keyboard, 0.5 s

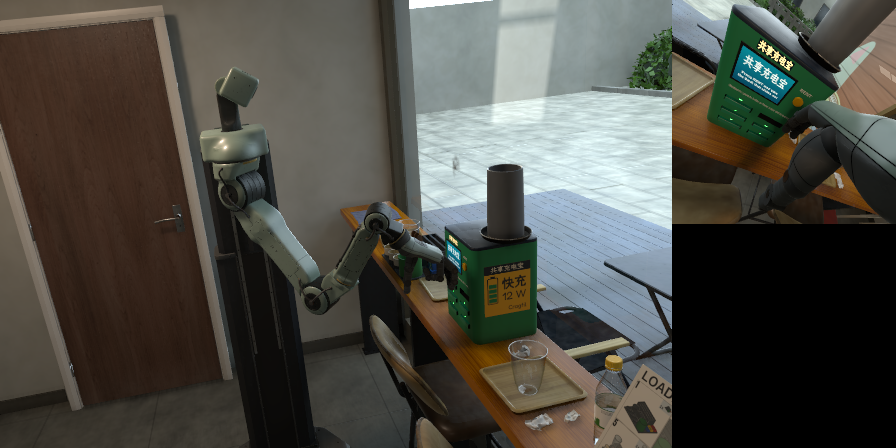R 197 683 1459, 3 100 1, 100 -3 0, 106, tips 19 -7 149, 30 119 150, 8 118 150, -14 49 79. Base. Camera 881, -3 31 95, 99 11 0

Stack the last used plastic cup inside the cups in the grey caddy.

B 106 0 0.1
